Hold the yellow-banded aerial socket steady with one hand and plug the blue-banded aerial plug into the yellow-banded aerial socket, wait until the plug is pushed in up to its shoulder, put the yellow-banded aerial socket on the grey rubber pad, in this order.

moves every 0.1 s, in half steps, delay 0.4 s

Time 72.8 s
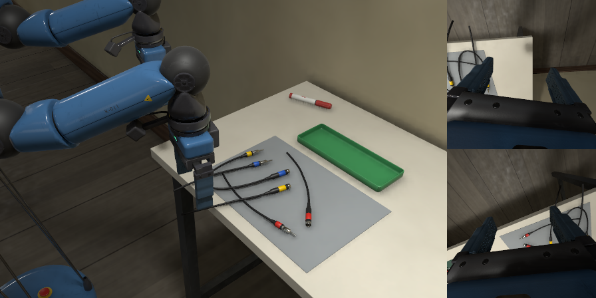C537 R483637403500600500461500592094e406601401 L455637488500600500461500592094e378595496

hold
B502497501
B506490504
L501500498 B511480507
B516471510
R508506494 B522462513
B526455516
B529450518
B531447520
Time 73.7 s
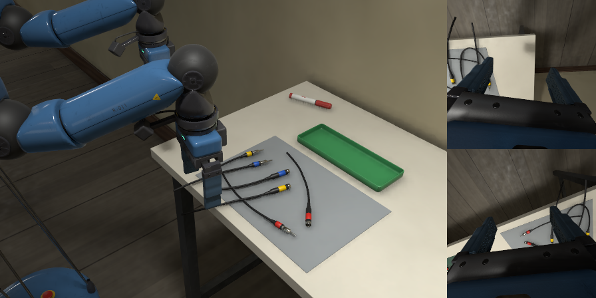C537 R488636402500600500460500591094e411601399 L459636487501600500460501592094e381595493

B532445521
B532445520
B531446519
B529449518
B526455517
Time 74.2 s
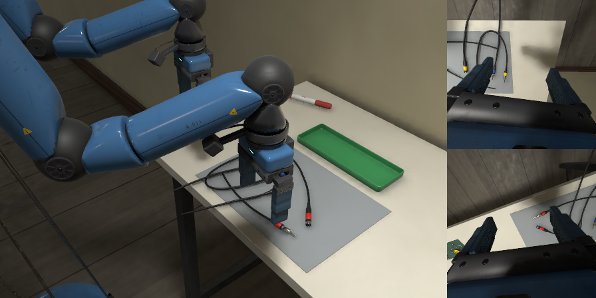C537 R516637393500600500454500589094e437601387 L482637476500600500454500589094e401595479

B523462514
B518469511
B512478508
B506488505
hold
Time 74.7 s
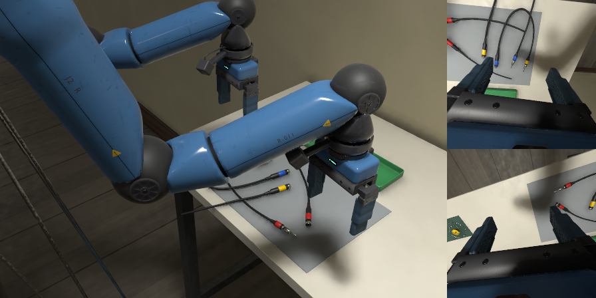C537 R546637387499600500447499585094e468601375 L506637467500600500448500585094e425595464

hold
hold
hold
hold
hold
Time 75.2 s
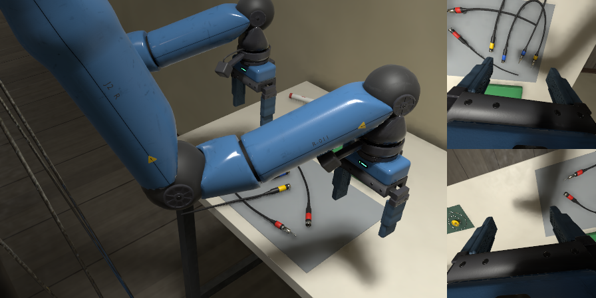C537 R554637386499600500446500584094e479601371 L512637465500600500446500584094e434595459

hold
hold
hold
R497498500500474500460 L497498500500528500460
R500500500500444500460 L500500500500558500460
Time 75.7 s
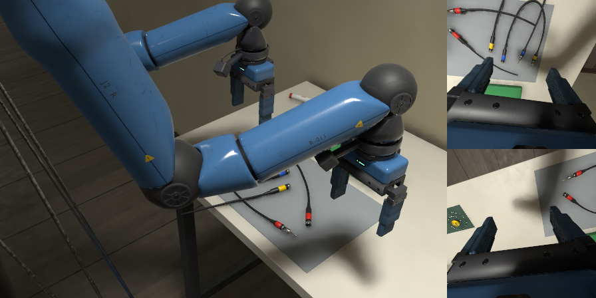C537 R554637386500600500446500584094e479601371 L512637465500600500446500584094e434595459

R500500500500422500460 L501500498500582500460
R501500498500410500500 L500500500500596500500
R500500500500404500460 L500500500500602500460
R500498500500402500461 L500500500500604500460
R499498502500402500500 L500498500500604500467
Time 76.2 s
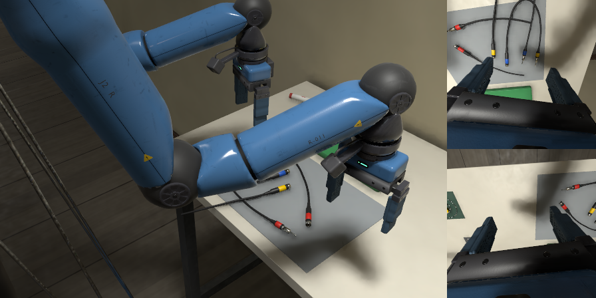C537 R553637386500600500424500565088e479601371 L512637465500600500473500596094e434595459

R500500500500402500500 L497498500500604500500
R500500500500400500500 L500500500500604500500
R500500500500402500500 L500500500500602500500
R500500500500414500500 L500498500500590500500
R499500502500428500540 L499500502500576500540
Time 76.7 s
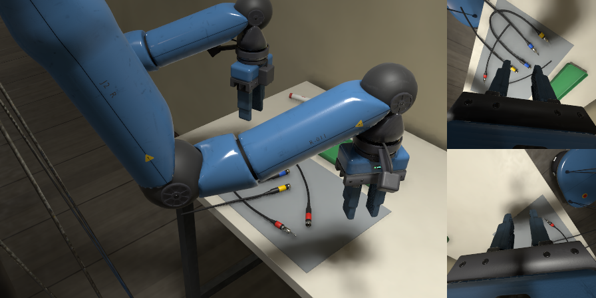C537 R554637386500600500402500479028e479601371 L512637465500600500565500576031e434595459

R494502511501448498540 L497500503500556500540
R487506526501464498500 L494502508500538500500
R478512546500468500500 L490504515501530498496
R471518567500468500500 L488504521500530500500
R467526579500470500490 L487506526500530500500
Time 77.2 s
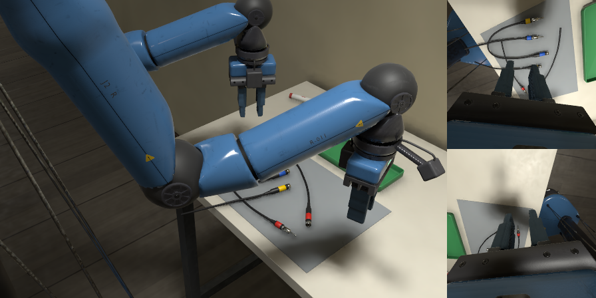C537 R554637386500600500448500415028e479601371 L512637465500600500600500502028e434595459

R466532583500470500500 L489508527500530500500
R464536582500470500500 L487510526500532500500
R464538582500470500500 L487510526500532500500
R464538582502470501500 L485510524500530500500
R466536583503468500500 L487510526500530500500
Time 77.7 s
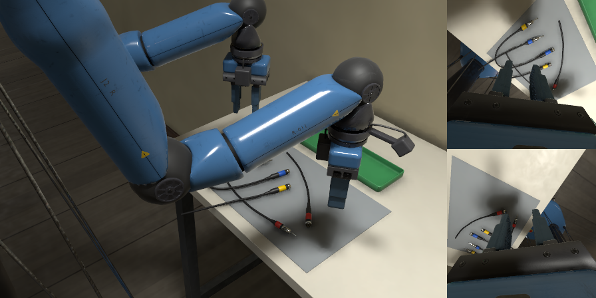C537 R547642403500600500476500403031e475602374 L509638470500600500596500471028e432596460

R467536582501468498500 L487510526500530500500
R464538582500470500500 L487512523500530500500
R466536580502470501500 L490510518500532500500
R468534574502470501500 L493510512500532500500
R475530559502472501500 L496508505500526500500
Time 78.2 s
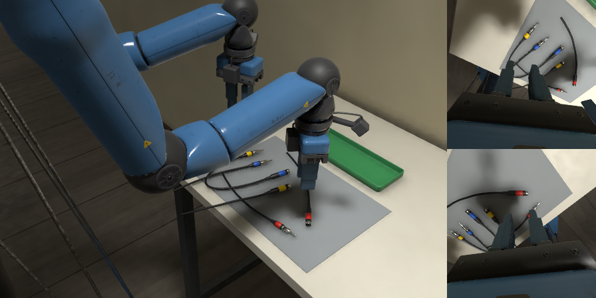C537 R537653426500600500506500400028e471602380 L506641478500600500583500444028e429597463

R483524543503476500500 L499506502500522500500
R491514524501484498500 L500504500501516498500
R495508509500490500500 L500502500501510498500
hold
R500500500
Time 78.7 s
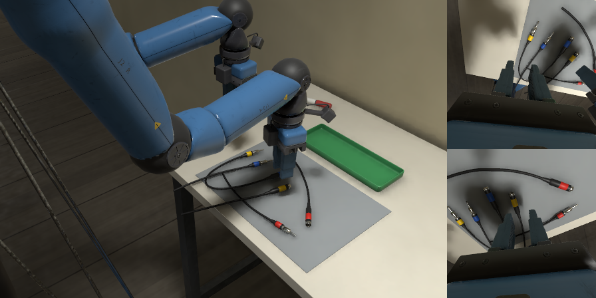C537 R529662445499600499534500406028e472600389 L503644481500600500564500423028e427598464

hold
hold
R500514500
R500528500501500498500
R500540500
R501550498
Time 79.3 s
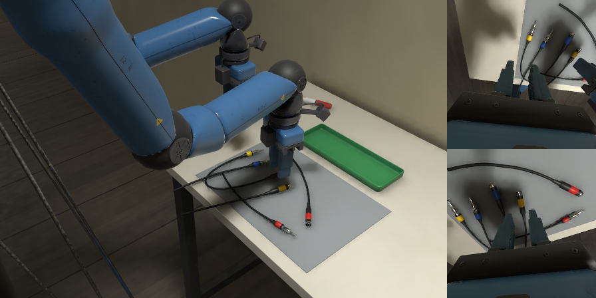C537 R528664447500600500540500408028e473600390 L504644481500600500559500419028e426598464

R502546501
R500536500
R498524499
R500512500
R500504500
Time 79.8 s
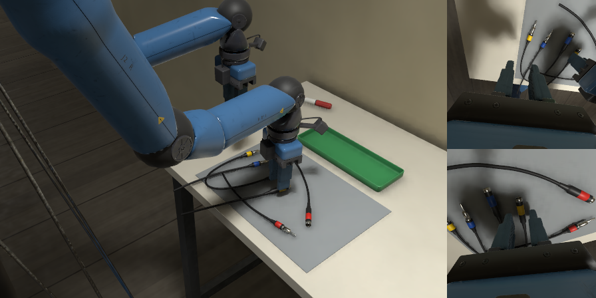C537 R528674447500600500540500408028e473599391 L504644481500600500559500419028e426598464

hold
R500500500500500500472
hold
hold
hold
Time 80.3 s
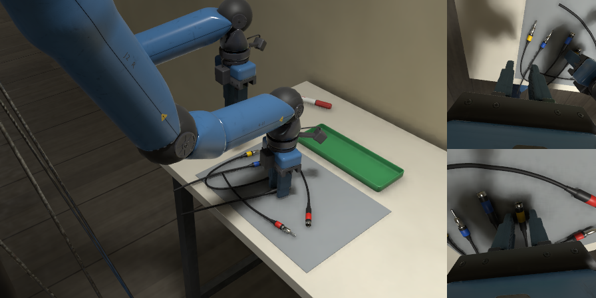C537 R528679447500600500540500408028e474598392 L504644481500600500559500419028e426598464

hold
hold
hold
hold
R498486499 L500500500500502500500
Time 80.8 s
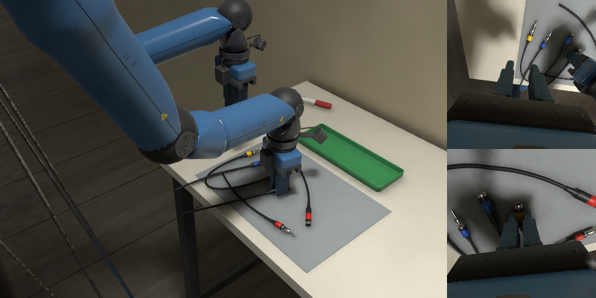C537 R528679448500600500540500408012e475598392 L504644481500600500559500419028e426598464

R500470500
R500450500500502500500 L500498500500502500500
R501434498498508499500 L498498499500504500500
R503428497496516499500
R505432497493526499500 L498500499500504500500
R507442498493532499500 L500500500
R507452498493534499500 L502500501500504500500
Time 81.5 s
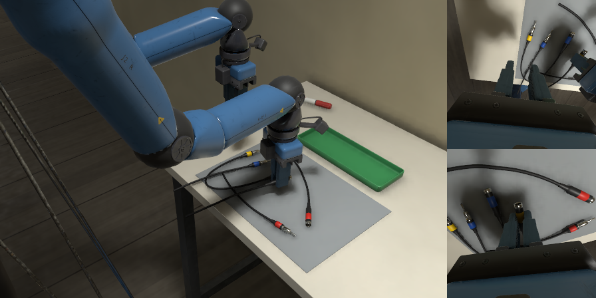C537 R528671448501600500538500408012e473599391 L504644481500600500558500418028e427598464

R508464496490536500500
R508472496490536500500 L500498500500504500500
R508482496492536501500
R507492495492536501500 L498500499500504500500
R507498495492536501500
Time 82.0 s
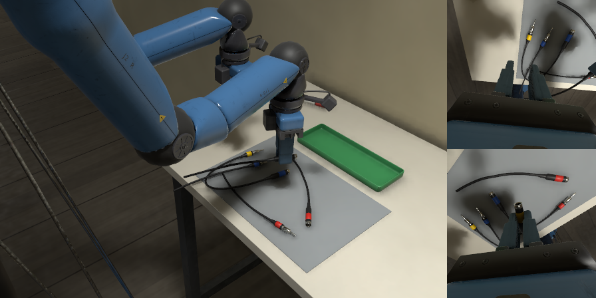C537 R530655447501600494512494401012e474599392 L504644481500600500555500416028e426598464

R508498496492534501500 L501502498500504500500
R508498496493534502500 L505506497500504500500
R507500495493536502500 L507510495500504500500
R507500495492536504500 L506512492500504500500
R507498498493536505500 L506512492
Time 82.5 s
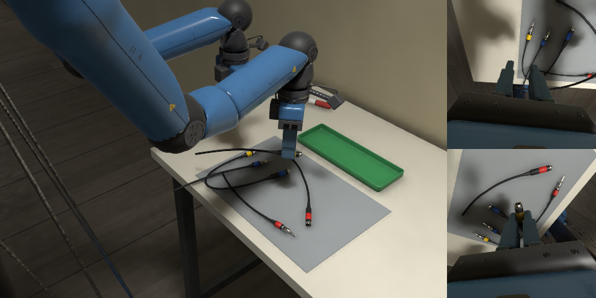C537 R532652446497599486477485404012e478596396 L504644481500600500552500415028e426598464

R507498498493536505500 L508512494500504500500
R508500496493536505500 L508512494
R508500496493536505500 L509512492500504500500
R505498497495534506500 L508512491500504500500
R507498498496534505500 L506512492500504500500
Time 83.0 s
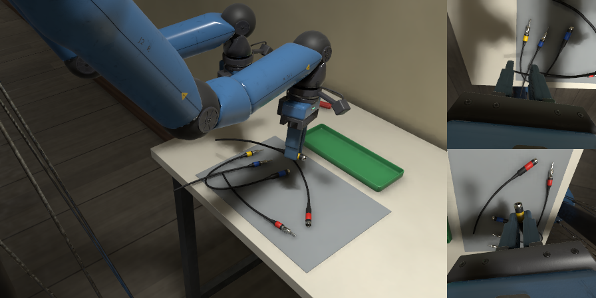C537 R534651445488598482447478418012e483592399 L505648480500600500549500413028e427598463

R507500495496536505500 L508514494500504500500
R507498495495536506500 L508512494
R507498498497536507500 L506512492500504500500
R507500498497536507500 L508512494
R508500496497536507500 L508512494500504500500
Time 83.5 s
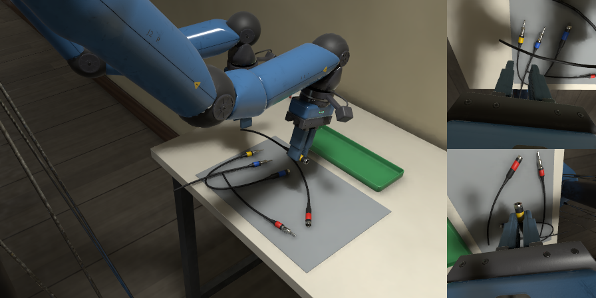C537 R536652444477596482424471442012e489588402 L508651478499600500545500411028e429597463

R508498496498536509500 L506512492
R507498498499534507500 L508514491500504500500
R507500495499534507500 L509512492
R505498497499536507500 L508512494500504500500
R507498498501536508500 L508512494
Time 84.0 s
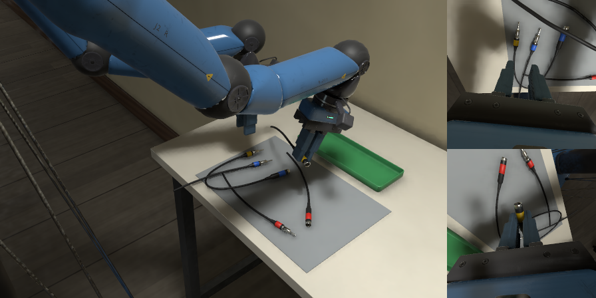C537 R538652443465593489411463473012e496584402 L510655476499600500542500409028e431596463

R507500498501536508500 L506512492498504499500
R508498496501536508500 L506512492
R507498498501536508500 L508514494500504500500
R507500498502536507500 L508512494
R507500498504534508500 L509512492501504498500
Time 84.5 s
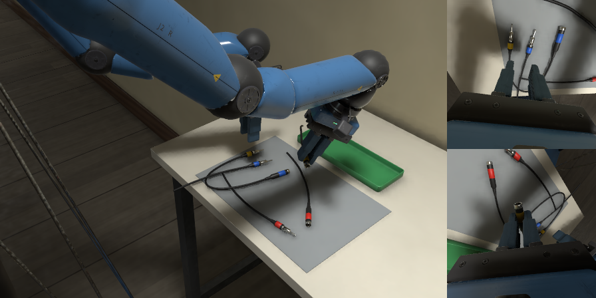C537 R540651442456590502410456504012e500582399 L512659474499600500539500408028e434595462

R507498495504532508500 L506512492
R505498497502530507500 L505510494500504500500
R504500498502522504500 L504506495
R503500500502512501500
L500502500
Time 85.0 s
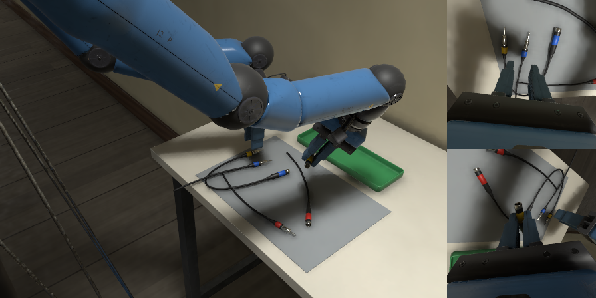C537 R542651441453586519420449532012e501584394 L515663472500600500536500407028e436594462

hold
hold
hold
hold
L500512500500502500500
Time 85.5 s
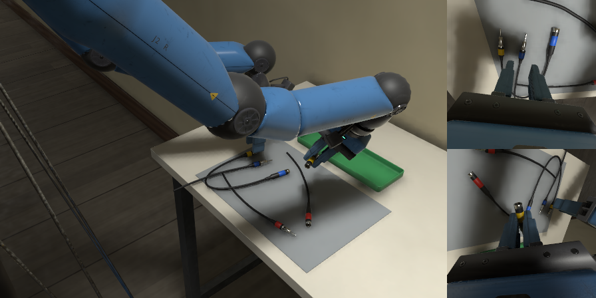C537 R543651441454584527427446543012e500586390 L515664471499600500535500406028e437593461

L500528500
L500542500501504498500
L500550500500504497500
L500546500
L500536500
L500522500
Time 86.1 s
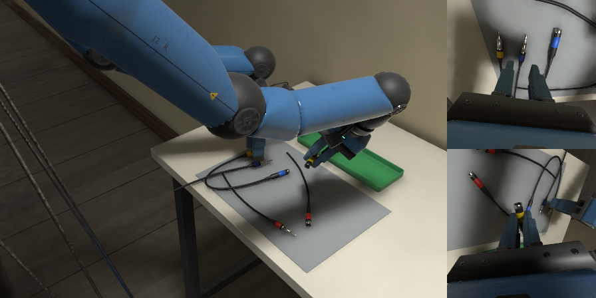C537 R543651441454584527427446542012e500586390 L515668471499600500533500406028e438593461

L497512500
L497506500
hold
hold
L500498500500502500472
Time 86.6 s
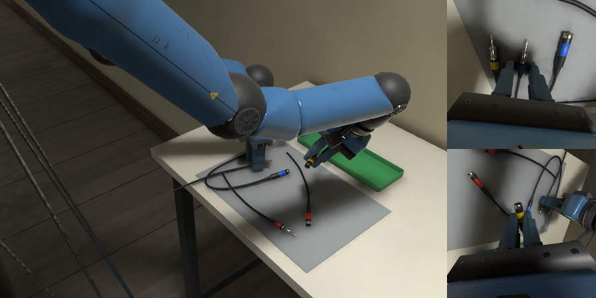C537 R543651441454584527427446542012e500586390 L516678471500600500532500405028e441590462

hold
hold
hold
L500500500
hold
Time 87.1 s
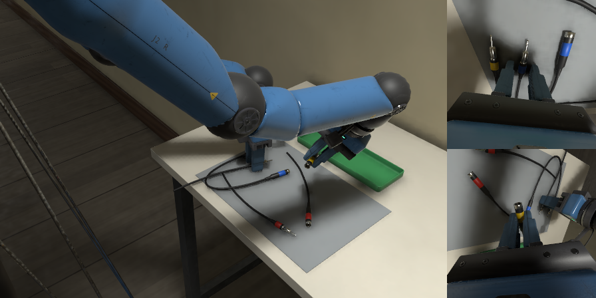C537 R543651441454584527427446542012e500586390 L515679471500600500531500405028e441590462

hold
hold
L500486500
L501468498
L499448494498498499500
L499432486494494498500
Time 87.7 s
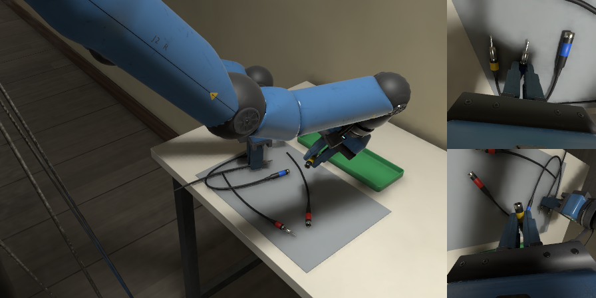C537 R543651441454584527427446542012e500586390 L515679471500600500531500405012e442590462

R498498499500502500500 L498428467485488496500
L501430452478484492500
L504442444474480491500
R500500500 L505454440472478490500
L511464439473478486500
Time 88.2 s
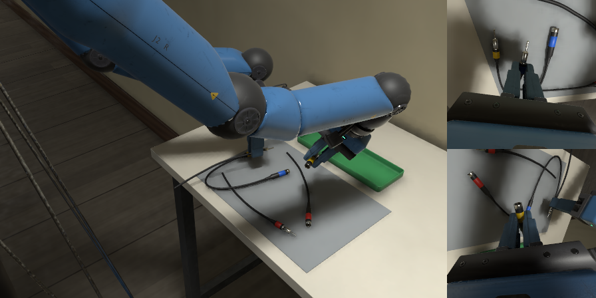C537 R543651441454584527427446543012e500586390 L516666469503600497534496406012e437593461

L511474439471476484500
L514486442473476483500
L515494443474478481500
L519498445475478480500
R500500500 L523498446476478478500
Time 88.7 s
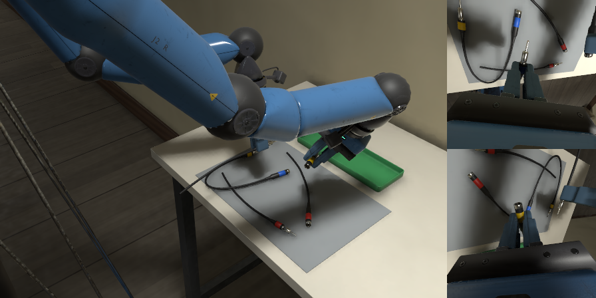C537 R543651441454584527427446543012e500586390 L517653453516595474550470419012e429598460

L524498448478478480500
L526498449479476478500
L529498449479476475500
L529500452479478475500
L531500456483480476500
